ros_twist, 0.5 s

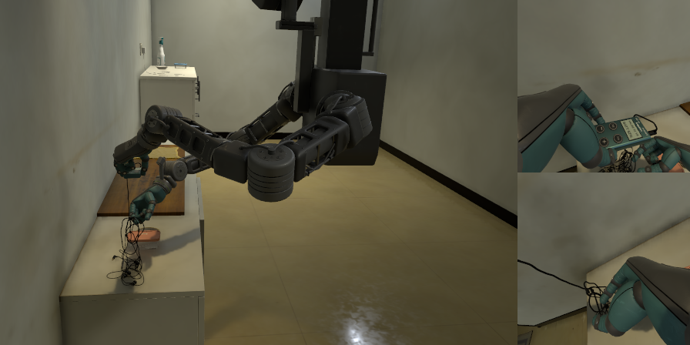R 587 2 153, -4 93 -36, 89 -14 -44, 10, tips 15 29 124, 15 65 126, 6 43 75, -10 40 66. L 600 89 330, -6 -50 -87, -100 1 6, 25, tips 14 -20 124, 14 -75 125, 6 -45 63, -10 -43 55. Base. Camera 452 1412 715, -15 -95 -28, -99 15 4

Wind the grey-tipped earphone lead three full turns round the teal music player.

right_twist: {linear: {x: 0.000, y: 0.000, z: 0.000}, angular: {x: 0.00, y: 0.00, z: 0.00}}
right_gripper: {position: 0.001}
right_thumb: {thumb_x: 0.000, thumb_y: 0.012, thumb_z: 0.000}
right_index: {index_x: 0.001, index_y: -0.020, index_z: -0.002}
right_middle: {middle_x: 0.000, middle_y: 0.000, middle_z: 0.000}
right_ring: {ring_x: 0.000, ring_y: 0.000, ring_z: 0.000}
left_twist: {linear: {x: 0.000, y: 0.000, z: 0.000}, angular: {x: 0.00, y: 0.00, z: 0.00}}
left_gripper: {position: 0.010}
left_thumb: {thumb_x: 0.000, thumb_y: 0.000, thumb_z: 0.000}
left_index: {index_x: 0.000, index_y: 0.000, index_z: 0.000}
left_middle: {middle_x: 0.000, middle_y: 0.000, middle_z: 0.000}
left_ring: {ring_x: 0.000, ring_y: 0.000, ring_z: 0.000}
cmd_vel: {linear: {x: 0.000, y: 0.000}, angular: {z: 0.000}}
